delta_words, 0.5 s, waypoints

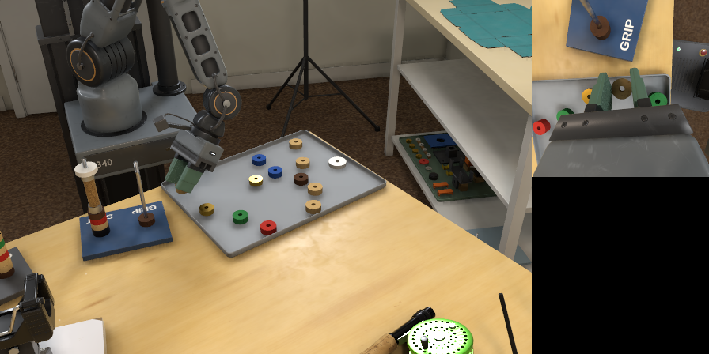R -207 673 1025, -50 76 -41, -63 0 78, 30. Base. Camera 729, -2 55 84, 100 4 0

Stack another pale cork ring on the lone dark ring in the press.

R left 52 up 136 near 69 ccw 15 close 6 B500500500
